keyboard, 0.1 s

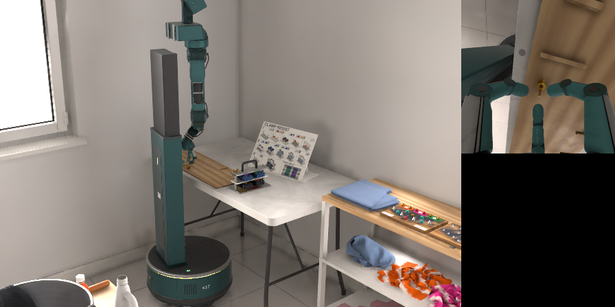R -271 1240 3497, 0 100 0, 94 0 33, 34, tips 0 -26 136, 21 12 137, -22 13 136. Base. Camera 1288, 0 32 95, 100 0 0

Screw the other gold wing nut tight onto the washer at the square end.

> d1 f5 w1 q1
